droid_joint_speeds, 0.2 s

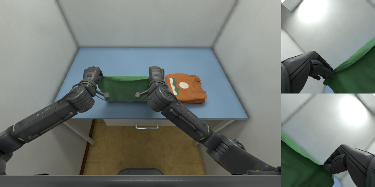R joints 23 20 -48 120 -27 -73 54, 537 -51 1066, 61 0 -79, 79 0 61, 0, tips 12 33 105, 14 43 105, 4 40 106, -10 38 102, -23 40 92. L joints 25 51 -48 127 -15 -62 71, 538 191 1064, 62 0 -79, -79 0 -62, 0, tips 12 -33 106, 17 -45 106, 4 -44 108, -10 -38 102, -24 -40 92. Torso joints 839. Base. Head 0 54. Camera 126 1 1499, 58 0 -82, 0 -100 0

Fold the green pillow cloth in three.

[-0.25, -0.09, 0.13, -0.17, -0.18, 0.30, 0.00, 1.00, 0.000, 0.000, 0.000, 0.000, 0.000, 0.000, 0.000, 0.000, 0.000, 0.000, 0.000, 0.000, 0.000, 0.000, 0.000, -0.13, -0.06, -0.05, -0.17, -0.23, 0.15, 0.13, 1.00, 0.000, 0.000, 0.000, 0.000, 0.000, 0.000, 0.000, 0.000, 0.000, 0.000, 0.000, 0.000, 0.000, 0.000, 0.000, -0.001, 0.000, 0.000, 0.00, 0.00, 0.00]
